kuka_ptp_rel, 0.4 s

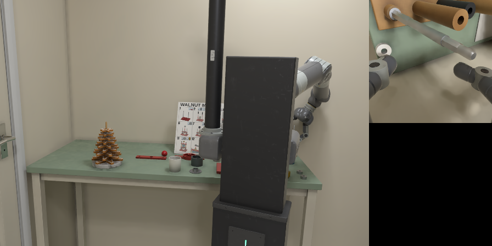R joints 24 70 28 50 -23 90 -141, 758 -15 100, -9 51 -85, -19 83 52, 73, tips 0 -57 176, 30 125 157, 0 40 169, -30 122 160. Torso joints 838. Base. Camera -1030 -172 491, 90 40 -19, 41 -91 2

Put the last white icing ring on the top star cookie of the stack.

PTP_REL {A1 -1.75, A2 -4.41, A3 -2.69, A4 5.17, A5 -1.68, A6 -6.88, A7 5.69}
GRIP(47.7)
SET_thumb({thumb_x 0.0, thumb_y 13.2, thumb_z -14.4})
SET_middle({middle_x 0.0, middle_y -5.8, middle_z -1.9})
